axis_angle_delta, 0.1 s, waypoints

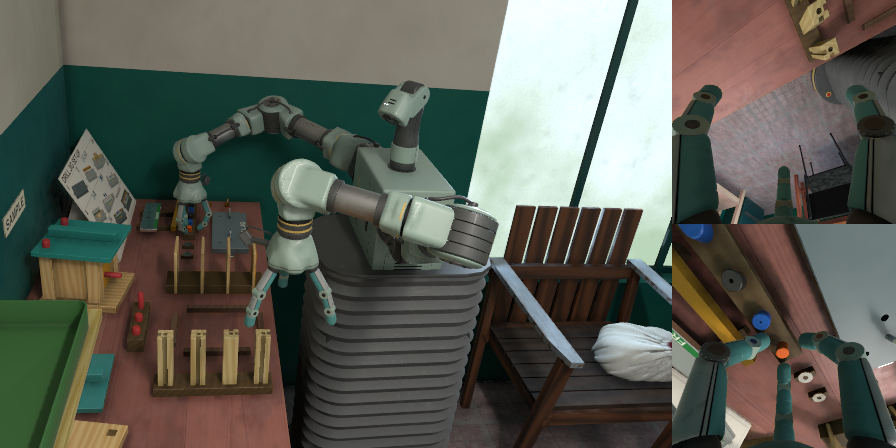R 521 -387 37, 0 -1 -100, -48 88 0, 39, tips 0 -27 147, 24 14 147, -24 14 147. L 339 419 288, 0 0 -100, 0 -100 0, 142, tips 0 82 147, 71 -41 147, -71 -41 147. Base. Camera 502 1395 946, -21 -87 -44, -98 18 10

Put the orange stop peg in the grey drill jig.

right position: 0.0 -0.1 0.0; rotation: 0.53 0.12 -0.84 0.9; gripper: 2.9; thumb: 0.0 0.8 0.0; index: -0.8 -0.4 0.0; middle: 0.8 -0.4 0.0
left position: 0.0 0.0 0.0
base: 0.0 0.0 0.0
